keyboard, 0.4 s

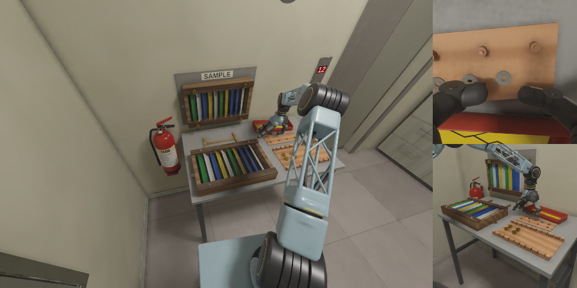R 423 763 880, -1 100 0, -99 -1 -11, 33, tips 0 -31 159, 30 125 157, 0 25 160, -30 121 160. Base. Camera 796, 0 70 71, 100 0 0

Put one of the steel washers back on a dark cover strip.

> f1 x3 thumb 0 4 -1 middle 0 1 0 ring 0 1 -2
